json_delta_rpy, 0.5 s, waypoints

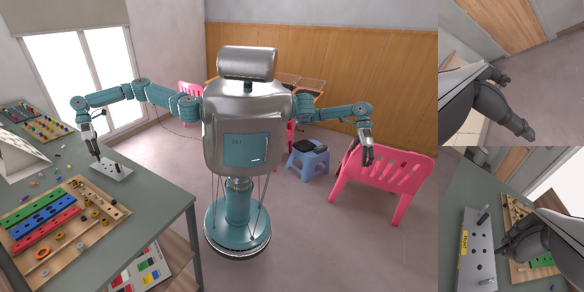R 127 -682 109, 7 3 -100, 93 36 8, 1, tips 15 37 124, 24 53 125, 6 53 125. L 144 540 51, 0 0 -100, -100 0 0, 96, tips 15 12 123, 21 -106 124, 4 -106 125. Base. Camera 951 -137 676, -83 2 -56, 3 100 -1

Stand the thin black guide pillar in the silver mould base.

{"right": {"position": {"x": -17.1, "y": -9.4, "z": -34.9}, "rotation": {"roll": 0.0, "pitch": 0.0, "yaw": -5.4}, "grip": 0.00, "thumb": {"thumb_x": -1.0, "thumb_y": 12.0, "thumb_z": -4.0}, "index": {"index_x": -1.3, "index_y": -4.6, "index_z": -1.8}, "middle": {"middle_x": -0.4, "middle_y": -6.9, "middle_z": -3.2}}, "left": {"position": {"x": 0.3, "y": 0.0, "z": -0.2}}, "base": {"forward": 0.0, "left": -0.1, "turn_left": 0.0}}
